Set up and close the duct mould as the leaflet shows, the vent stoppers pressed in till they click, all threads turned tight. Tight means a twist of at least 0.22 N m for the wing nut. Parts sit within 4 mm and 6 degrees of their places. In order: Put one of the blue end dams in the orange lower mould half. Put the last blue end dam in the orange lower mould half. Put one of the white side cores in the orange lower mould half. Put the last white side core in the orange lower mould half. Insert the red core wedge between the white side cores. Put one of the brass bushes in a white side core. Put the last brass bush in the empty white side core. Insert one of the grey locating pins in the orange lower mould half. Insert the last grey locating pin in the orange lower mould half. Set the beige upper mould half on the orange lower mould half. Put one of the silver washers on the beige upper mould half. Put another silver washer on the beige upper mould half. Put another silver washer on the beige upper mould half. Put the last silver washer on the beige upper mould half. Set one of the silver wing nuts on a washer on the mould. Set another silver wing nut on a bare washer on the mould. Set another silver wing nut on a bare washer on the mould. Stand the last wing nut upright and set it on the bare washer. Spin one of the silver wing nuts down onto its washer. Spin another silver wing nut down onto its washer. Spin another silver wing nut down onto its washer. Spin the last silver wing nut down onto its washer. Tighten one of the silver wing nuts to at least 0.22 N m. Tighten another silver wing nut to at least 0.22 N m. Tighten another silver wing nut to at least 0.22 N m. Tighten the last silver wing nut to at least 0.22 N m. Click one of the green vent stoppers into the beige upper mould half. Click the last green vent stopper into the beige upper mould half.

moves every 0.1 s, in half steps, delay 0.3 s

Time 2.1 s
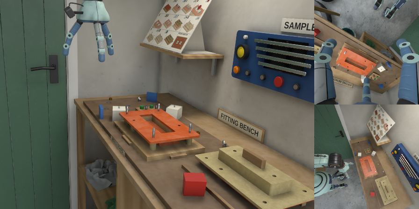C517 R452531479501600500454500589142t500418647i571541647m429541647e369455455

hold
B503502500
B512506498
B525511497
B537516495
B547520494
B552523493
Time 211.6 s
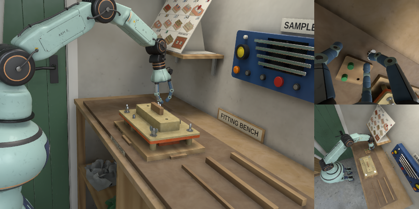C517 R514599600521598498541489409051t500431647i510506647m483510647e445500546

Ri496498500m504497500
Rm505497500
Rm505497500
Rm505497500
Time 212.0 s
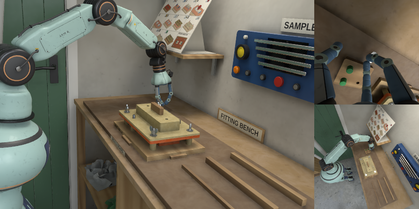C517 R514601600522598498541489410042t500431647i505503647m489506647e445502546

Rm506497499
Rt500512500i495497497m506497497
Rt500513499i498500499m505498498
Rt500511500m504498499
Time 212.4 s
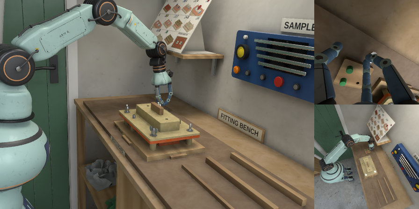C517 R514601600522598498541489410040t500431647i505502647m492504648e445502546

Rt500508499
Rt500506500
Rt500505500
Rt500505500
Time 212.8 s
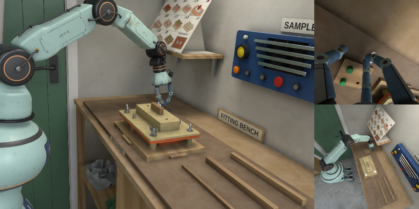C517 R514601600522598498541489410030t500445647i506501647m493503648e445502546

Rt500505500
Rt500505500
Rt500505500
Rt500505500
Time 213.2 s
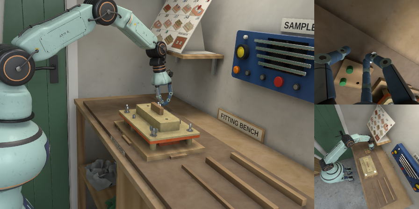C517 R514601600522598498541489410025t500452646i506501647m493503648e445502546

Rt500505500
Rt500505500
Rt500505500
Rt500505500
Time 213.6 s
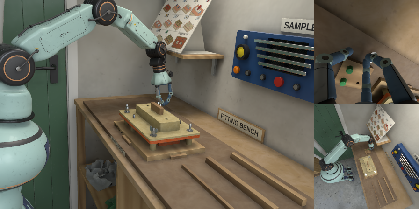C517 R514601600522598498541489410021t500458647i506501647m493503648e445502546

Rt500505500
Rt500505500
Rt500505500
Rt500505500
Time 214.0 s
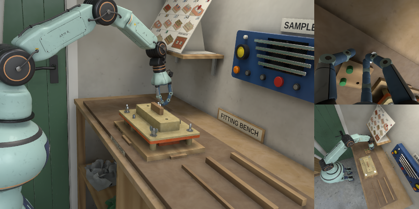C517 R514601600522598498541489410017t500464647i506501647m493503648e445502546

Rt500505500
Rt500505500
Rt500505500
Rt500505500
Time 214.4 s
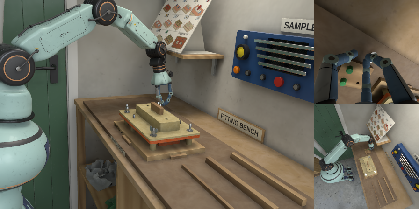C517 R514601600522598498541489410013t500470647i506501647m493503648e445502546

Rt500505500
Rt500505500
Rt500505500
Rt500505500
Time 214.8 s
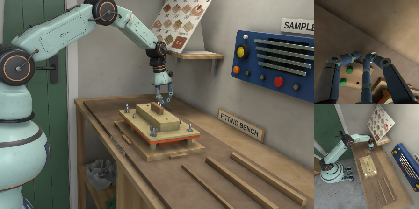C517 R514601600522598498541489410009t500476647i506501647m493503648e445502546

Rt500505500
Rt500505500
Rt500505500
Rt500505500
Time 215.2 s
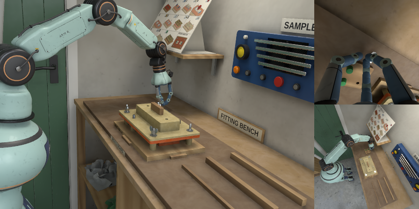C517 R514601600522598498541489410005t500483647i506501647m493503648e445502546

Rt500505500
Rt500505500
Rt500506500
Rt500506499
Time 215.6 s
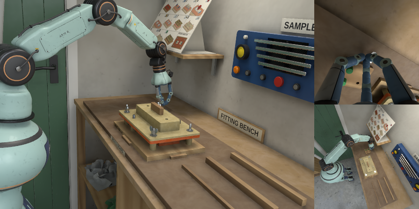C517 R514601600522598498541489410001t500488647i506502647m493503648e445502546

Rt500503498i495498497m506497496
Rt500505497i493496496m508496495
R500504500
R500514502
R499524504t500504498m507496496
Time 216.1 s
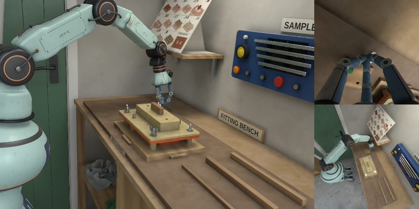C517 R514601600522598498541489410000t500491647i506503648m494504648e445502546

R499528504
R502526502i494497496m506496496
R500522500
R500516498
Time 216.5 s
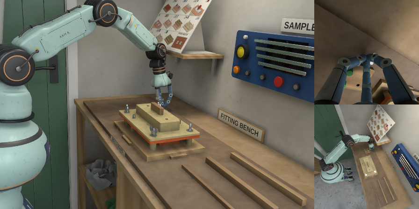C517 R514605600521598498541489410000t500492647i506503647m494503648e446504547

R503506496
R503502492
R506500491t500506497i491495495m509495495
R506500489
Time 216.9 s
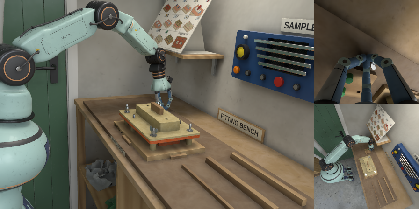C517 R514609600522598498541489410000t500492647i506503647m494503647e447506548

R506500485t500507497m510495495
R509500483t500508496i489494494m511494494
R509502481t500509496i488494493m513493493
R510502477t500509495i487493492m514493491
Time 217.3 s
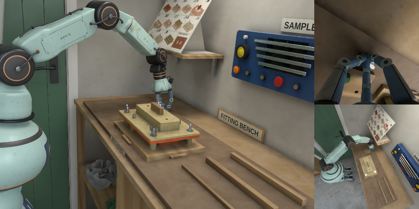C517 R516609598522598498541489410000t500492647i506502647m494503647e448505547

R512500476t500510495i486493492
R514500474
R512500474t500504498i493496496m507496496
R510500473t500503498i494497497m506497497
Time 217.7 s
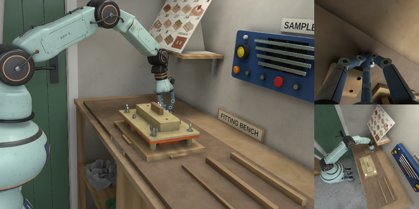C517 R517609593522598498541489410000t500492647i506502647m495503647e449504544

R512502476m505497497
R512502476i494497497
R512502478
R509502481i495497497
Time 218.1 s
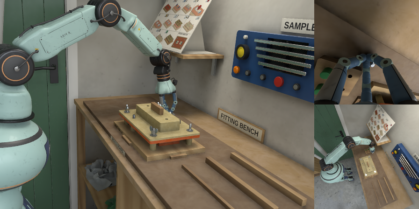C517 R520609588522598498541489410000t500491647i506502647m494503648e450502541

Rt500505498i493497496m507497496
Rt500508496i489495493m511494493
Rt500510495i487494492m513493492
R500500500
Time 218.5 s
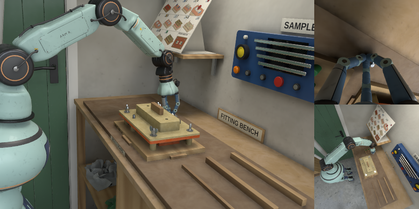C517 R522609583522598498541489410000t500491647i506502647m494502647e451501540

R502500498t500510495i487494492m513493492
R503500492i486494492m514493492
R506500487
R509500483
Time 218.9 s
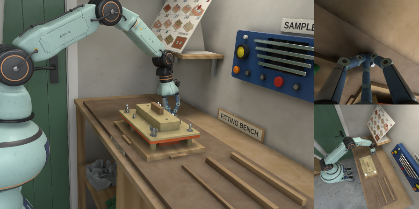C517 R522609583522598498541489410000t500492647i506502647m494502647e451501539

R511500480
R512500474
R513502472t500508496i489494493m512494493
R512502474t500504499i494497497m506497497
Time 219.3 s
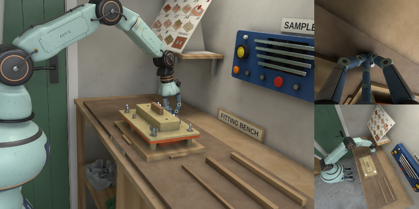C517 R524609580522598498541489410000t500492647i506502647m494502647e452501538

R512500474t500503498
R512500474t500504498i494498497m505497497
R512502474t500507496i491496494m509495494
R512502474t500510495i487493492m513493492
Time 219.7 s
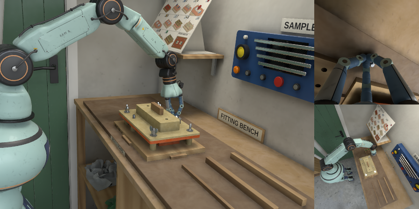C517 R526609575522598498541489410000t500491647i506502647m494502648e453500535

R515502472m513493492
R514500474t500510495i487494492
R512500474i486494492m514494492
R512500474
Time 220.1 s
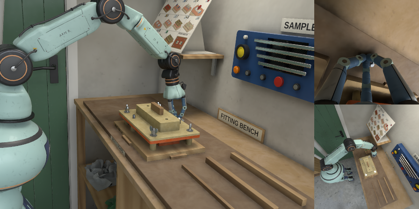C517 R529609569522598498541489410000t500491647i506502647m494502647e455499532

R512500474
R512500474
R512500476
R509500481
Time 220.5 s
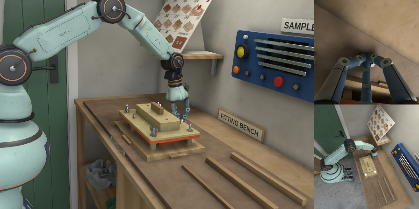C517 R532609563522598498541489410000t500492646i506502647m494502647e456499529

R506502487
R506502491t500505498i492497496m508496496
R503500494t500504499i494497497m506497497
R500498502t500504498
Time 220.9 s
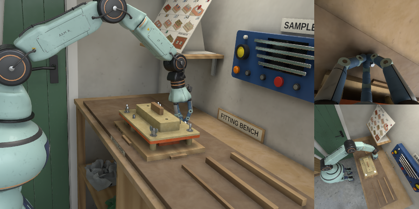C517 R534609558522598498541489410000t500492646i506502647m494502647e457499527

R497492506i493497496m507497496
R497482504t500508496i489494493m511494493
R500476498502500502500t500510495i486493492m514493491
R504470490500498510500i486493492
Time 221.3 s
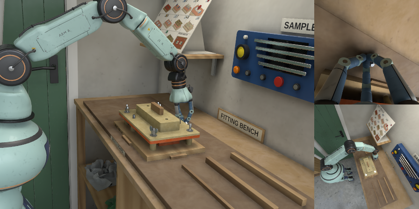C517 R534609558522598498541489410000t500491647i506502647m494503648e457498527

R504468485501494518500
R504466485501494522500
R504468485501494522500
R502472486501494520500t500505498i493497496m507496496
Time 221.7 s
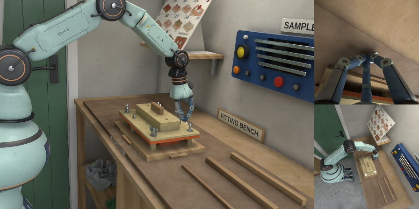C517 R534603557517599499543492410000t500492647i506502647m494502647e457497525

R502478488502496514500t500504498i494497497m506497497
Rt500504498
Rt500504498
Ri494497496m506497496
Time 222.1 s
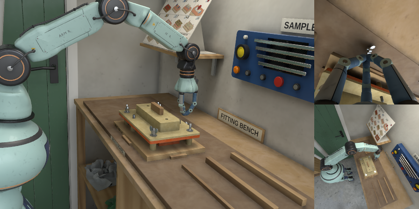C517 R535596553502600500548499412000t500491647i506502647m494502648e460500522

hold
R502506500500498500500
R506522503500494500500
R509536506500490500500
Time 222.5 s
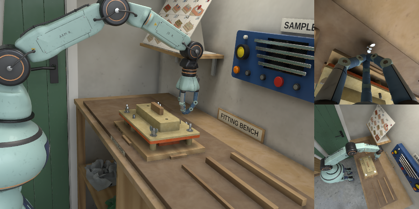C517 R535596553500600500548500412000t500491647i506502647m494503647e460500522

R509540506500492500500i495497497m505497497
R505536505500494500500
R502524502
R500512502t500503498
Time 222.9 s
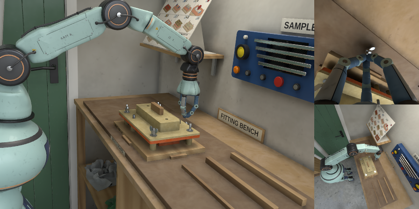C517 R536602554500600500553500415000t500491647i506503647m494503647e462505523

R498506502
R495506503i494497497m507496497
R495504505i495498497m505497497
R495506505
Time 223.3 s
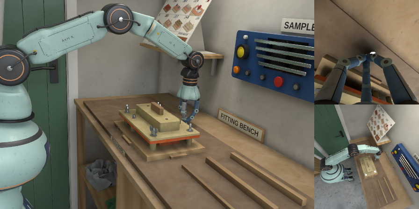C517 R536605555500600500554500416000t500491647i506502647m494502647e463507524

R497506506
R497508506
R497508508
R495506507
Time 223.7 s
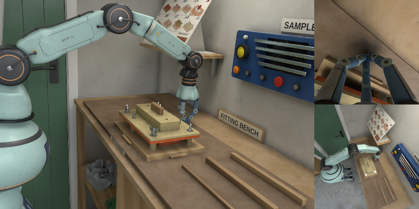C517 R536606555500600500554500416000t500491647i506503647m493503647e463507525

R495508507
R495506505
R497506506
R497506506
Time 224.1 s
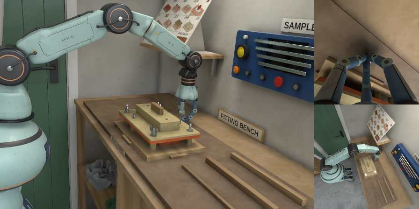C517 R535606557500600500554500416000t500491646i506503646m493503647e462507525

R497506506
R497506504
R497506504
R497506504
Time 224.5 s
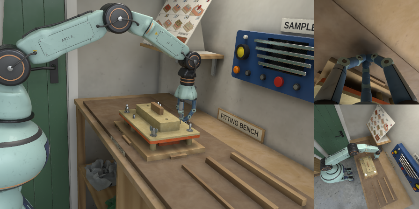C517 R534606558500600500554500416000t500491647i506502646m493502647e462507526

R499504504
R497502506
R497502506
R497502506
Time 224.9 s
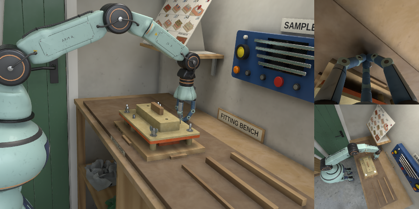C517 R533607559500600500554500416000t500491647i506502646m493502647e462507526

hold
hold
hold
R500490498
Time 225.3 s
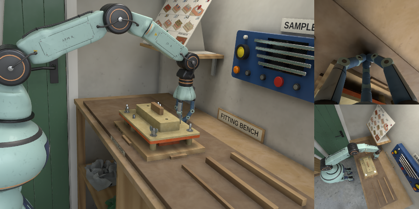C517 R533607560500600500554500416000t500491647i506502646m493502647e462507527

R500478498
R505466495t500499499i501501499m500500498
R508462489t500491500i510506500m491505500
R508466487t500486500i515509500m485509500
R506474489
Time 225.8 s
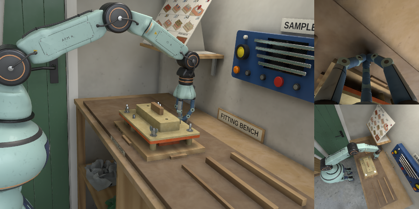C517 R533604560500600500554500416000t500491647i506502646m493502647e461505526

R503486494t500493500
Rm497502500
Ri501501500
Ri500501500
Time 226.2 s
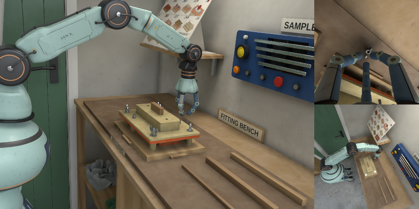C517 R534598557500600500554500416028t500478647i520510646m481510647e461503524

Rt500498500i501501500m499502500
R502500498i501501500
R505502495t500499500i500501500
R505502495
R502500498
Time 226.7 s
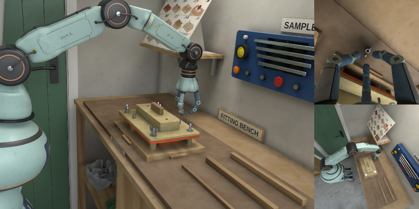C517 R535597557500600500554500416034t500475646i522512646m478512647e461503524

hold
hold
R500514500
R500528500
R500542500
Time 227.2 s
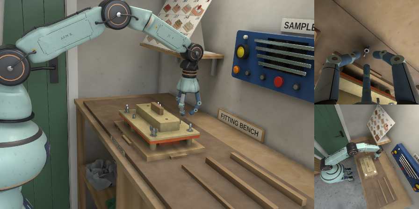C517 R535598556500600500554500416035t500475646i522513646m478513647e461504524

R500548500
R500542500
R500526500
R500514500
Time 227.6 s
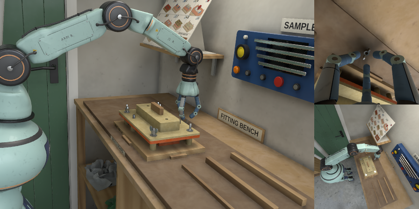C517 R535604556500600500554500416035t500475646i522513646m478513647e463507525

hold
hold
Rt500505500i496498500m504497500
hold
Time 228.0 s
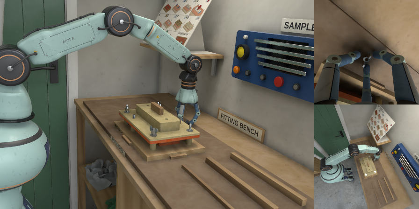C517 R535609556500600500554500416035t500475646i521513646m478513647e464509525

Rt500505500i496497500m504497500
Rt500505500i496497500m505498500
Rt500505500i496497500m505498500
Rt500505500i496498500m505498500
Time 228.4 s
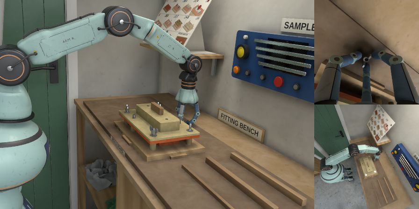C517 R535609556500600500554500416026t500480646i518511646m481510647e464509525

Rt500505500i496498500m505497500
Rt500501500i496498500m505497500
Rt500499500i500499500m505497500
Rt500503498i497498498m503498498
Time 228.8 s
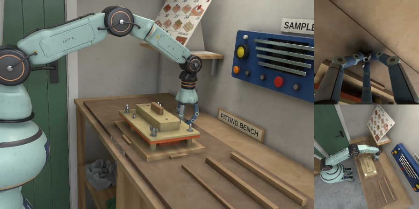C517 R535609556500600500554500416016t500485647i514509647m486509647e464509525

Rt500508496i494496496m505496496
Rt500511495i490494494m508494494
Rt500511496i491493495m509494495
Rt500510496
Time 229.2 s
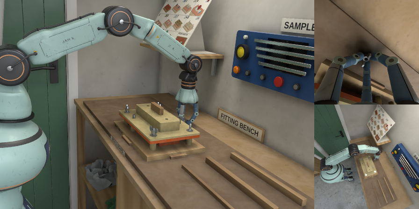C517 R535609556500600500554500416013t500485646i512508646m488507646e464509525

Rt500509496m508494495
Rm508493495
hold
R500494500
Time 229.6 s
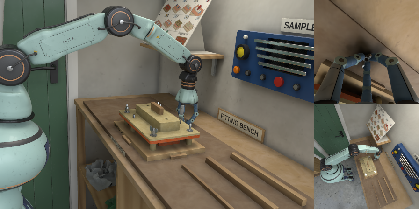C517 R535609556500600500554500416011t500486646i511508646m489507646e464509525

R500484500
R499468492i493492495
R498452475500502500500
R499444445500504500500
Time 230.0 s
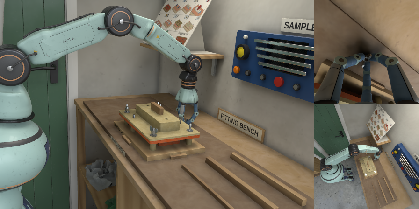C517 R535608556500600500554500416011t500486646i511508646m489507646e463508525

R498448411500506500500
R495456388500508500500
R495456380500508502500
R497456380498508502500
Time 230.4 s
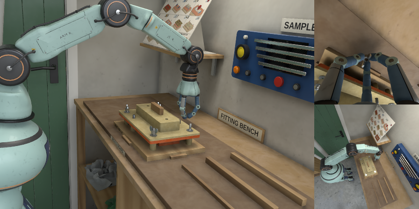C517 R535597545500600501551500414011t500486647i511507646m489507646e460498519

R497456378498508500500
R496458382500506500500i493491496m507493496
R496458384500506502500
R497466404498506502500
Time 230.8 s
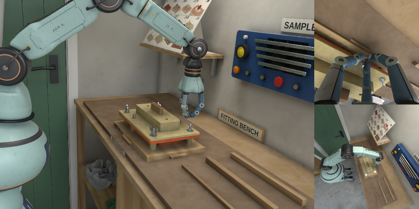C517 R534588519501600500546500411011t500486647i511507646m489507646e457488506

R498476433498506500500
R498484461
R500494486
R501500496
